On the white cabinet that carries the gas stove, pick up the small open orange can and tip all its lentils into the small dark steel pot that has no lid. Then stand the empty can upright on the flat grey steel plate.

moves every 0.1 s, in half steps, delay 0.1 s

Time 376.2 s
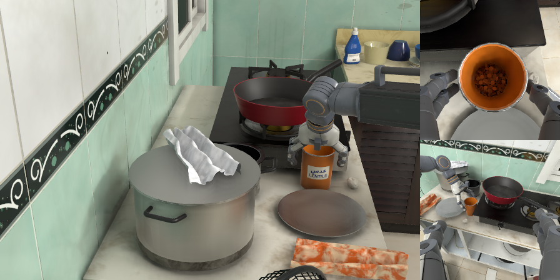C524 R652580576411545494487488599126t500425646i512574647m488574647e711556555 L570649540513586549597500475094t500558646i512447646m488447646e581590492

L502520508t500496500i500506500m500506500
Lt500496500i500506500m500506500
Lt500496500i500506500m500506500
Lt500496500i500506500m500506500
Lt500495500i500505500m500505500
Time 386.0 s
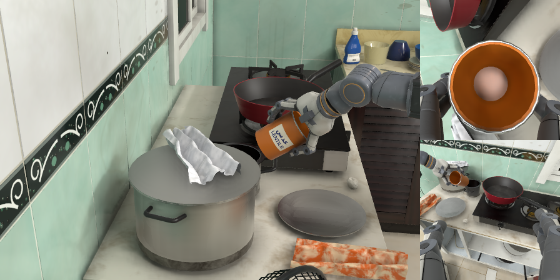C524 R652580576411545494487488599126t500425646i512574647m488574647e711556555 L548622516458571556554569452068t500546645i512461647m488461646e594577467

L546540458503478442500
L544544461501476443500
L543548463499476444500
L540552466500476448500
L537554471499478452500
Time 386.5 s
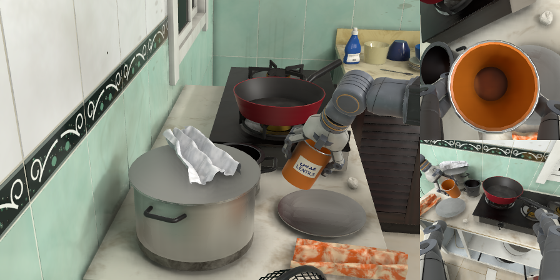C524 R652580576411545494487488599126t500425646i512574647m488574647e711556555 L559634507484585551587537467068t500546645i512461647m488461646e590579463

L531552478499478456500
L522550485498478461500
L515548489499480469500
L511540494500484475500
L507522496
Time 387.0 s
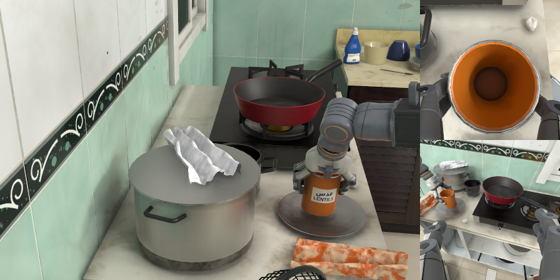C524 R652580576411545494487488599126t500425646i512574647m488574647e711556555 L566648503505587550599502487068t500546645i512461647m488461646e584590460

hold
L501498497500500500500
hold
L500498500
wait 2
L498498501
hold
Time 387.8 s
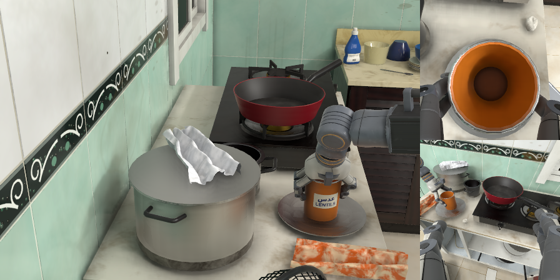C524 R652580576411545494487488599126t500425646i512574647m488574647e711556555 L566650503507586550599500488068t500546645i512461647m488461646e583591460

hold
hold
hold
L501502497
L501506497
L502510499
